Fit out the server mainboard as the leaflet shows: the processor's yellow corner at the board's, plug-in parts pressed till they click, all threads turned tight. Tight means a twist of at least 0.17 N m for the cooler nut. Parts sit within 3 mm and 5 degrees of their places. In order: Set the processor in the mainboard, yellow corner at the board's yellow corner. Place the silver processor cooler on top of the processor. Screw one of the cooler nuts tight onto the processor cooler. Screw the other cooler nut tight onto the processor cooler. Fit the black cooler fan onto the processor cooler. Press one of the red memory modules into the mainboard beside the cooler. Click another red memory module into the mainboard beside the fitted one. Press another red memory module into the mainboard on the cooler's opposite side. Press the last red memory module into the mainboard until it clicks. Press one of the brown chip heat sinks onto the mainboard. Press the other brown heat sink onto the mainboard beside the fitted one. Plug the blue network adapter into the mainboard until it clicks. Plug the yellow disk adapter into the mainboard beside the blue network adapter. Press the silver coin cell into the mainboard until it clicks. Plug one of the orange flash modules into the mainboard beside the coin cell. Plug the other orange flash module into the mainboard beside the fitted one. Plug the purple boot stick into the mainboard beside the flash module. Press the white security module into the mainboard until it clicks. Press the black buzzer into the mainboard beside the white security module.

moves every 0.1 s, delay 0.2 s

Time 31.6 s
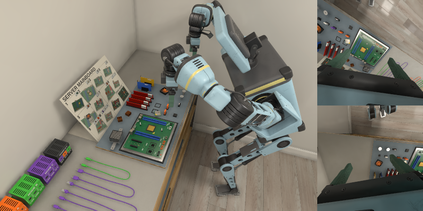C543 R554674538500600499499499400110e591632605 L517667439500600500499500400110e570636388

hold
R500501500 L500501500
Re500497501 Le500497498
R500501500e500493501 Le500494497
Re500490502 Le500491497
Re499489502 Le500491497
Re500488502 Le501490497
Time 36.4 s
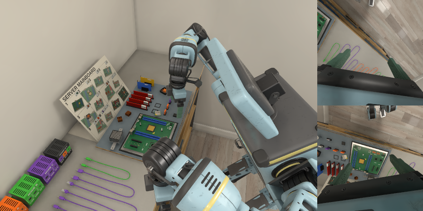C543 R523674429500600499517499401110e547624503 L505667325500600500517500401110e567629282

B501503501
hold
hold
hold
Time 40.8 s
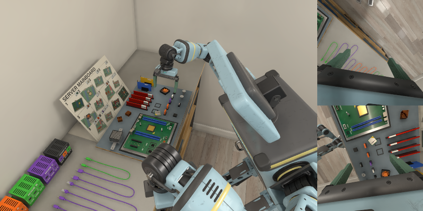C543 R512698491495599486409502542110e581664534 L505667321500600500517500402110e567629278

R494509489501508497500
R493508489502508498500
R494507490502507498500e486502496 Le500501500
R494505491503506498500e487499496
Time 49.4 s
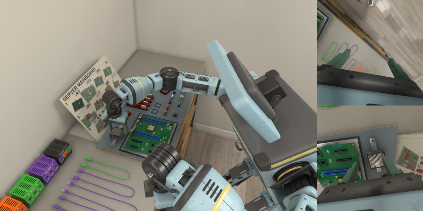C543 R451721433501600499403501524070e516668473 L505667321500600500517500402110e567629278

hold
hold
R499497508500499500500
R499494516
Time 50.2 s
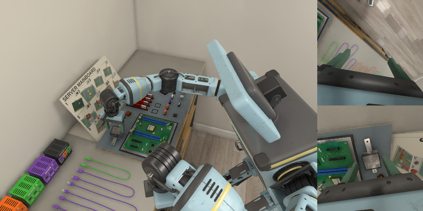C543 R448722438500600499402500522070e516669474 L505667321500600500517500402110e567629278

hold
hold
R500503500
R500508500
R500515500
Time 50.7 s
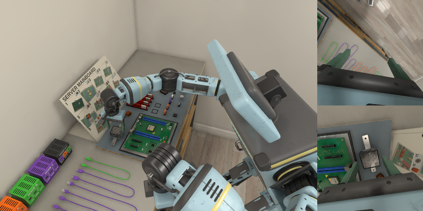C543 R448723440500600499402500522070e517669475 L505667321500600500517500402110e567629278

R500519500
R500513500
R500505500500500501475
hold
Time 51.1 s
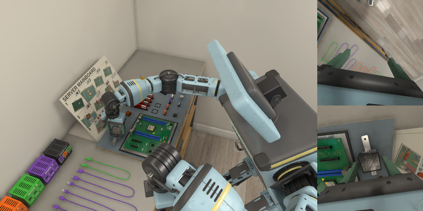C543 R448728440500600499402500522070e516672475 L505667321500600500517500402110e567629278

R500500501
hold
R500498500500499500500
R501491500500498500500
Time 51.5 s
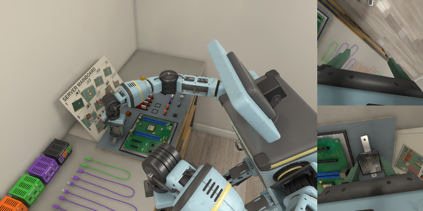C543 R448730440499600499402499522056e517673475 L505667321500600500517500402110e567629278

R503482501500496500500
R512473502500485500500
R523469504500472500500
R532476506500464500500
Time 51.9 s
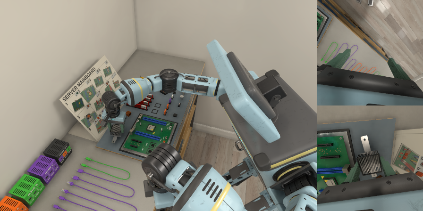C543 R449725440499600499401499515056e517671476 L505667321500600500517500402110e567629278

R539486507500461499500
R542494508500459499500
R543498508500458499500
R543500508500458499500e520498531
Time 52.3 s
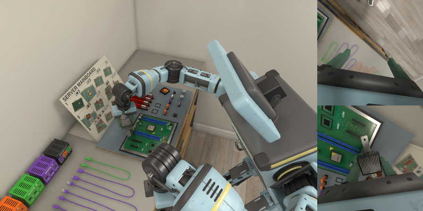C543 R464716443499600499408499461056e523667490 L505667321500600500517500402110e567629278

R543500508500460499500
R542500508500465499500
R539501507500472499500
R529504505501484499500
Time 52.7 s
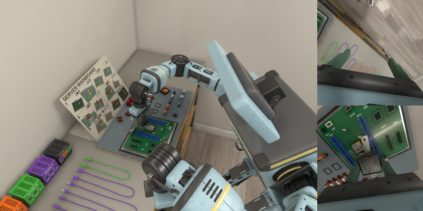C543 R483716446499600499448498415056e532667504 L505667321500600500517500402110e567629278

R516507503500494499500
R506505501
R502502500500500500500
hold
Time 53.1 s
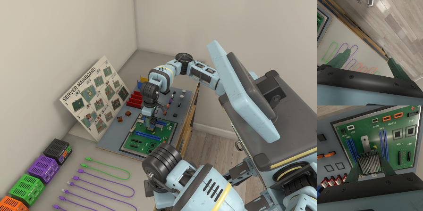C543 R493718448500600499466499406056e538668511 L505667321500600500517500402110e567629278

hold
R500501499
R500504499
R500505500
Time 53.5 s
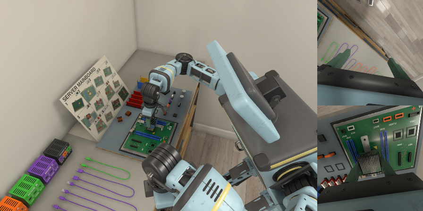C543 R493719448499600499466499406056e538668511 L505667321500600500517500402110e567629278

R500506500
R500507500
R500508500
R500507500
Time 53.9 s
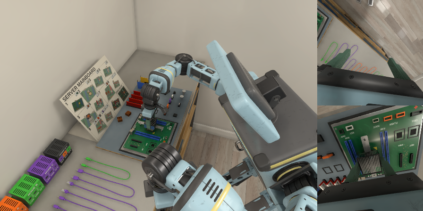C543 R493721448499600499466499406056e538669511 L505667321500600500517500402110e567629278

R500506500
R500504500
R500502500
hold
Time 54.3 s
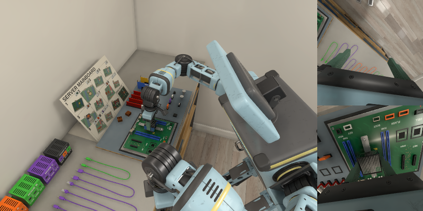C543 R493724448499600499466499406056e538671511 L505667321500600500517500402110e567629278

hold
R500500500
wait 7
R500500500500500500510
R500500500500500500506
hold
